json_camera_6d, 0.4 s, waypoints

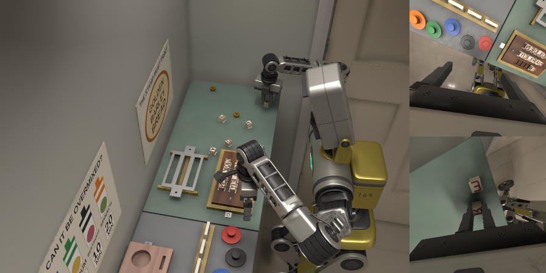R 270 -151 2045, 2 70 71, 92 26 -28, 19. L 125 192 1406, 2 70 71, 4 -71 70, 110. Base. Camera 1382, -2 -70 -71
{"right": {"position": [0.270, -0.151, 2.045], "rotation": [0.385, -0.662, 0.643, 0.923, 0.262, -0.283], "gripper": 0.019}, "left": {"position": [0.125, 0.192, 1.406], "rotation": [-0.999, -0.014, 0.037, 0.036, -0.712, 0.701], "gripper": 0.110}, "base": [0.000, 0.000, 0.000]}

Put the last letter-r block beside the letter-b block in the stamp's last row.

{"right": {"position": [0.269, -0.162, 2.033], "rotation": [0.377, -0.664, 0.645, 0.926, 0.256, -0.278], "gripper": 0.000}, "left": {"position": [0.125, 0.192, 1.406], "rotation": [-0.999, -0.014, 0.037, 0.036, -0.712, 0.702], "gripper": 0.110}, "base": [0.000, 0.000, -0.001]}
